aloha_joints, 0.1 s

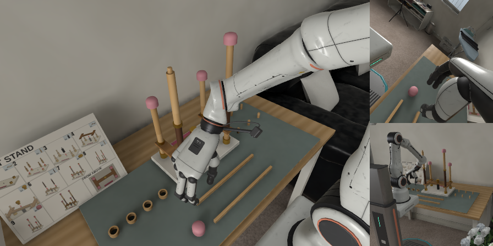R joints 4 -1 135 22 71 -144, 385 100 183, 0 -2 -100, -7 100 -2, 57, tips 21 27 176, 34 106 178, 9 106 178, -14 57 94, -30 55 85. Torso joints 496. Base. Camera 84 351 781, 62 -45 -65, -65 -76 -9
[0.077, -0.017, 2.348, 0.388, 1.244, -2.516, 0.42, 0.021, 0.027, 0.176, 0.034, 0.106, 0.178, 0.009, 0.106, 0.178, -0.014, 0.057, 0.094, -0.030, 0.055, 0.085, 0.496, 0.000, 0.000, 0.000]

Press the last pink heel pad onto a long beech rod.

[-0.006, 0.078, 2.375, 0.458, 1.167, -2.626, 0.42, 0.021, 0.027, 0.176, 0.034, 0.105, 0.178, 0.009, 0.106, 0.178, -0.014, 0.058, 0.094, -0.030, 0.055, 0.084, 0.495, 0.000, 0.000, 0.000]
